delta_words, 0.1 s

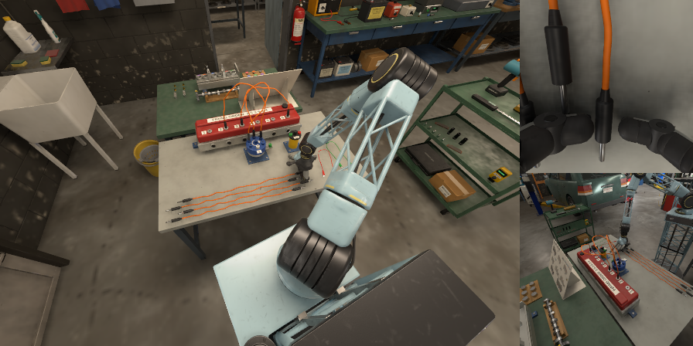R 243 968 711, 2 99 11, -23 -10 97, 21, tips 0 -23 158, 30 122 160, 0 21 160, -30 125 157. Base. Camera 974, 0 81 59, 100 0 0

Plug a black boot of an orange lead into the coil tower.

R left 8 down 3 near 1 tipaway 0t500500499i500504496m500500500r500500500
